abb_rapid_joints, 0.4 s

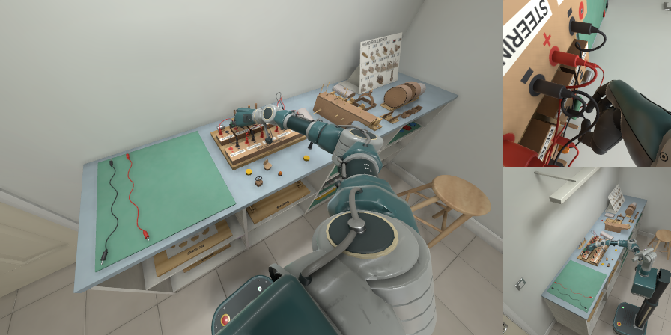R joints 50 61 -59 70 109 -20 -108, 707 -411 890, 77 -34 -55, 40 92 0, 5, tips 16 32 107, 19 58 108, 6 45 63, -10 42 56, -22 42 51. Torso joints 682. Base. Head -36 52. Camera 115 -50 1396, 50 -36 -79, -58 -81 0
MoveAbsJ [50.3,60.6,-58.6,70.3,108.8,-19.6,-107.6], vmax, fine, tool0;
g_MoveTo 5.0;
Set_thumb [16.1,31.6,106.9];
Set_index [18.5,58.3,108.5];
Set_middle [6.5,44.9,63.0];
Set_ring [-9.7,42.1,56.3];
Set_little [-21.9,41.8,51.0];
Set_torso [681.8];
Set_base [0.0,0.0,0.0];
Set_head [-35.6,51.6];

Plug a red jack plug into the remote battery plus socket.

MoveAbsJ [61.8,68.4,-68.9,84.1,93.8,-24.3,-81.9], vmax, fine, tool0;
g_MoveTo 13.0;
Set_thumb [17.2,27.7,106.9];
Set_index [17.5,66.2,107.5];
Set_middle [6.5,44.2,72.7];
Set_ring [-9.6,40.7,61.9];
Set_little [-21.1,39.4,57.9];
Set_base [0.0,-0.1,0.0];
Set_head [-35.6,51.7];
